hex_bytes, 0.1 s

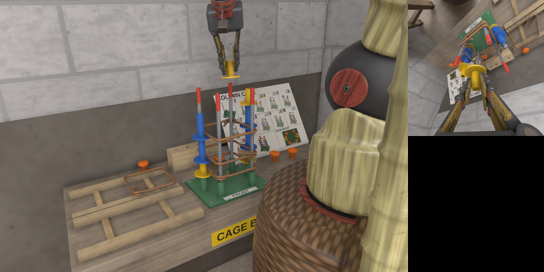R 72 97 862, 10 88 47, -99 5 12, 21. Base. Camera 518, -2 35 94, 100 5 0

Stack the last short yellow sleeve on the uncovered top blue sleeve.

8AB91A7DD8767A28E8FFF800800800
